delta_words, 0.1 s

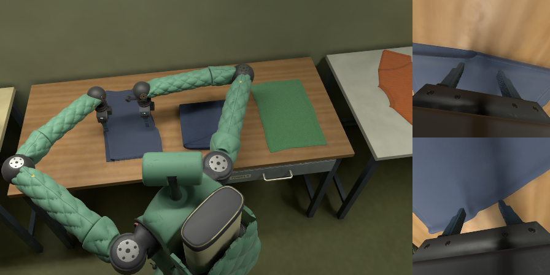R -330 1468 1239, -1 100 0, -3 0 100, 74. L -542 1468 1210, 0 100 0, -13 0 99, 74. Base. Camera 1656, -1 80 60, 100 2 0

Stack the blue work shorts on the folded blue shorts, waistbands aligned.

R left 2 down 15 ccw 1 L right 3 down 15 away 1
